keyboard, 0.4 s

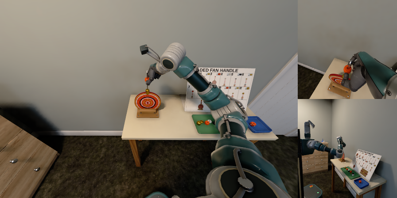R -11 299 469, -43 90 2, 2 -1 100, 12, tips 18 28 106, 18 65 108, 7 45 63, -10 43 56, -22 42 51. Base. Head -25 42. Camera 555, 0 67 74, 100 0 0

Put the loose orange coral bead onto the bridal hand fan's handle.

> f41 s1 x12 thumb -1 0 0
